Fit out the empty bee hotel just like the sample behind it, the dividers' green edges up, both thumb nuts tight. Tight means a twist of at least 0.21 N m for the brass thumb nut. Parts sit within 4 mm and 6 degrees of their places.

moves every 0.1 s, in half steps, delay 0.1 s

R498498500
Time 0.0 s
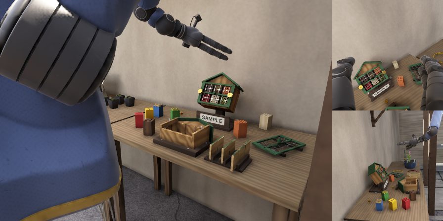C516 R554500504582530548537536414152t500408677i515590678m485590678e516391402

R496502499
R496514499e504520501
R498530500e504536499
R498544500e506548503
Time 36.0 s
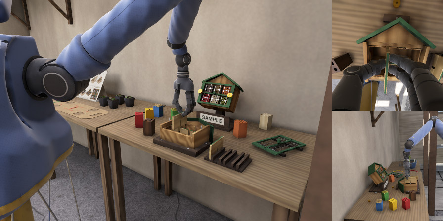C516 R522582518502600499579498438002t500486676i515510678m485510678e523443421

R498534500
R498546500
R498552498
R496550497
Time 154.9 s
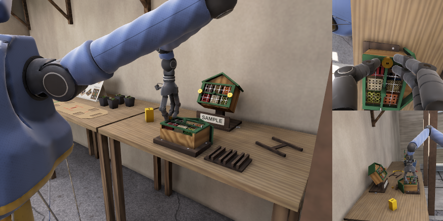C516 R504586523501600501552499586032t500470676i515525678m485524678e537464425

R496496499500404500500
R496496499500404500500
R498498500500406500500
R498498498500404498500
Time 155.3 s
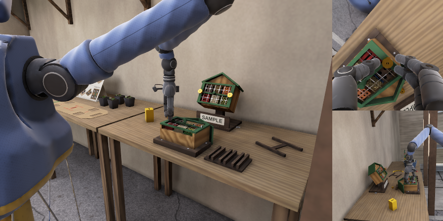C516 R504586523500600501484499599034t500471676i515527678m485527678e535462425

R498496498500402498500e492486500
R498496498500404500500
R498496500500404500500
R498496500500404498500
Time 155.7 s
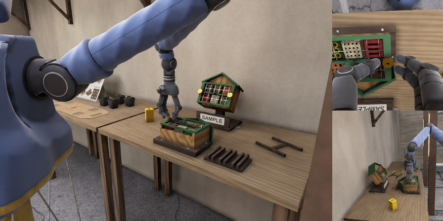C516 R504586522500600501422499563034t500471676i515527678m485527678e534459425

R498498498500404498500
R496498497500404500500e493488503
R496496499500404500500
R498496500500404498500
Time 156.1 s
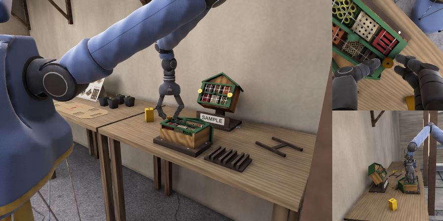C516 R504586522500600501400500496034t500471676i515527678m485527678e532456426

R498498498500404498500
R498496498500404500500
R498496500500404500500e493488503
R496496499500404500500
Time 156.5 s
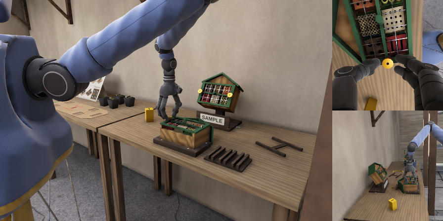C516 R504586522500600501435501424034t500471676i515527678m485527678e530452427

R496498497500404498500
R498498498500404498500
R498496498500406500500
R498496500500404500500e491488502
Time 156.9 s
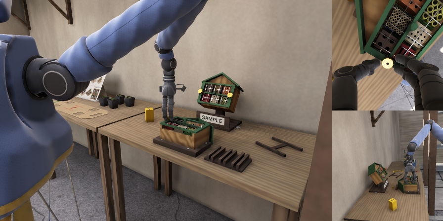C516 R504586522501600501501501400034t500471676i515527678m485527678e529450428

R498496500500404500500
R496496497500404500500
R496496497500402500500
R498498498500404498500
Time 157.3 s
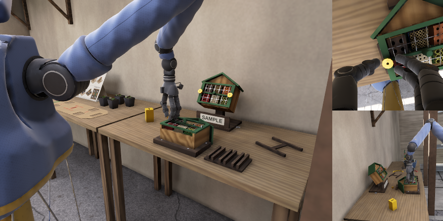C516 R504586522500600501561501420034t500471676i515527678m485527678e527447428

R498498500500406498500
R496498499500404500500e493490505
R498498498500406500500t500501500i500499500m500499500
R498496498500422500500t500504500i500495500m500496500
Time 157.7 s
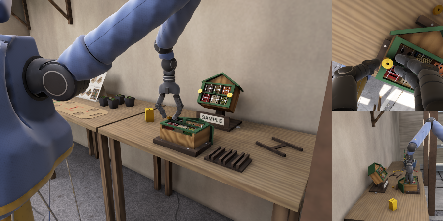C516 R504586522500600501598500481034t500471676i515527678m485527678e525444430

R498496500500446500500
R498498500500474500500t500504500i500495500m500496500
R498498498500496500500t500504500i500495500m500496500
Rt500501500i500495500m500496500
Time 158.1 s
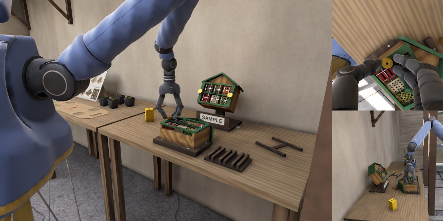C516 R504586523500600501597500523025t500475676i515522678m485523678e524443430

Rt500499500i500495500m500496500
Ri500495500m500496500
Ri500495500m500496500
Ri500495500m500496500
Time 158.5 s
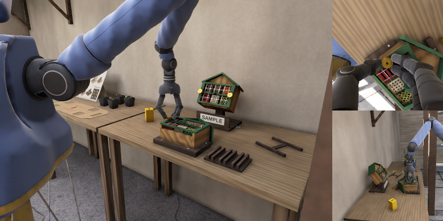C516 R504586522500600501598500521020t500474676i515516678m485518678e524443430

R496498499500512500500i500501500m500496500
R496498499500528500500m500496500
R496498497500552500500t500501500i500498499m500499500
R496496497502578500500t500509497i500491497m500494497e507512493
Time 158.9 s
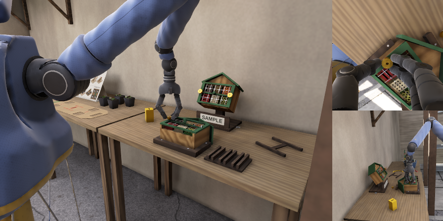C516 R504587522500600501600500507019t500474676i515517678m485515678e525443430

R496496499502592500500t500518493i500484494m500488494
R496496499500596500500t500523490i500480492m500483492
R498496500500596500500t500521491
R498496500500596500500
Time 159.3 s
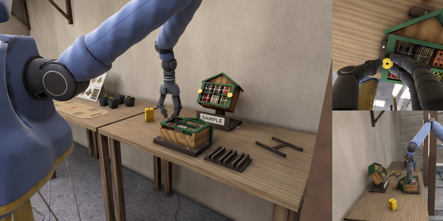C516 R504587522500600501581500442014t500477675i515513678m485514677e526446429

R498494500500598500500t500521491
R498494500500596500500m500484493e509514496
R498496500500596500500
R498494500500596500500
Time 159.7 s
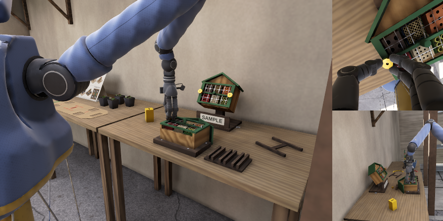C516 R504587522500600501522501403013t500477675i515513678m485514677e528449428

R498494500502596500500
R498496498502596500500e507514493
R498494498500598500500
R498494500500598500500
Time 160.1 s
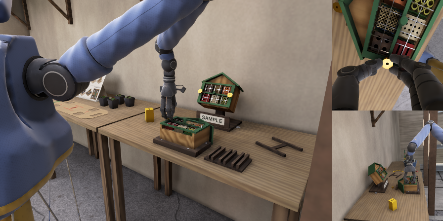C516 R504587522500600501452501412013t500477675i515513678m485514677e530452427

R498496500500598500500
R498494498500596500500
R498494498500596500500
R498494498502598500500e506514491
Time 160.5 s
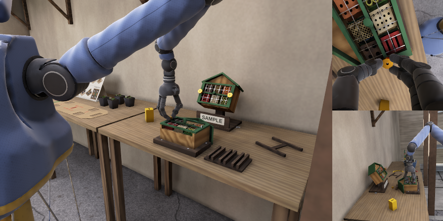C516 R504587522500600501406500466013t500477675i515513678m485514677e532455427

R498494498500596500500
R498494498500596500500
R498494498500598500500
R498494498500596500500
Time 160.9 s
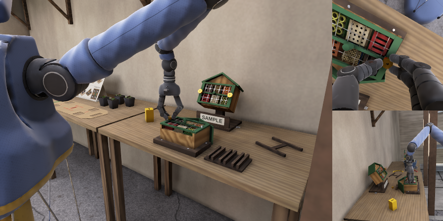C516 R504587522500600501407499537013t500477675i515513678m485514677e533458426

R498494498500596498500e506512499
R498494498500580498500
R498494498500556500500
R498496498500532500500
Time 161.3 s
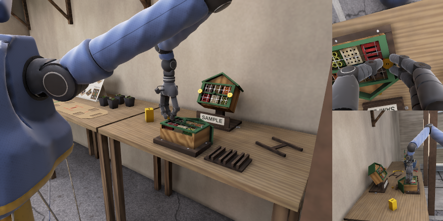C516 R504587523500600501446499584014t500477675i515513678m485515677e535460425

R498496498500514500500
hold
hold
R498494498500528500500
